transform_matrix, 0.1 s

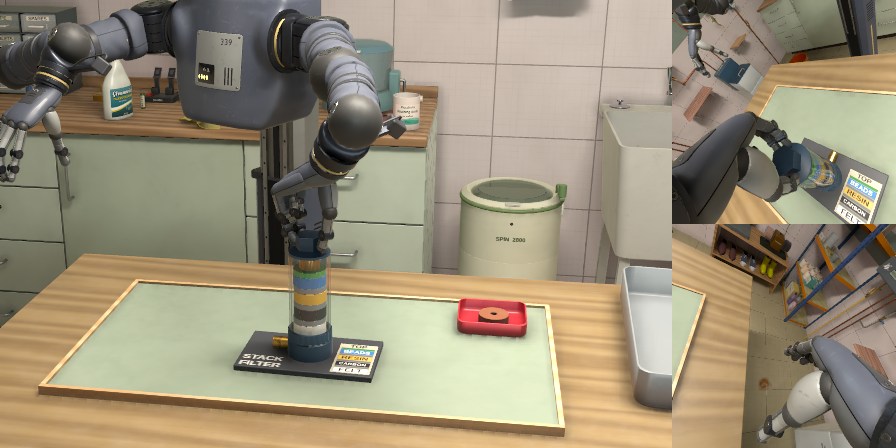R 593 7 242, 0 0 -100, 100 0 0, 96, tips 15 -12 123, 21 106 124, 4 106 125, -13 107 122, -28 104 102. L 527 539 205, 0 0 -100, 17 99 0, 36, tips 14 -21 124, 23 -72 126, 5 -71 125, -10 -43 56, -22 -42 51. Base. Camera 1605 1353 693, -77 -55 -33, -58 81 0
right matrix: 0.000 1.000 0.000 0.593 1.000 0.000 0.000 0.007 0.000 0.000 -1.000 0.242; gripper: 0.096; thumb: 0.015 -0.012 0.123; index: 0.021 0.106 0.124; middle: 0.004 0.106 0.125; ring: -0.013 0.107 0.122; little: -0.028 0.104 0.102
left matrix: -0.986 0.166 0.004 0.527 0.166 0.986 0.003 0.539 -0.004 0.003 -1.000 0.205; gripper: 0.036; thumb: 0.014 -0.021 0.124; index: 0.023 -0.072 0.126; middle: 0.005 -0.071 0.125; ring: -0.010 -0.043 0.056; little: -0.022 -0.042 0.051
base: 0.000 0.000 0.000

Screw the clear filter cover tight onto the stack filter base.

right matrix: 0.000 1.000 0.000 0.593 1.000 0.000 -0.001 0.007 -0.001 0.000 -1.000 0.241
left matrix: -0.987 0.158 0.000 0.527 0.158 0.987 0.002 0.539 0.000 0.002 -1.000 0.205; gripper: 0.050; thumb: 0.015 -0.015 0.124; index: 0.023 -0.080 0.126; middle: 0.006 -0.081 0.125; ring: -0.010 -0.041 0.059; little: -0.022 -0.040 0.055
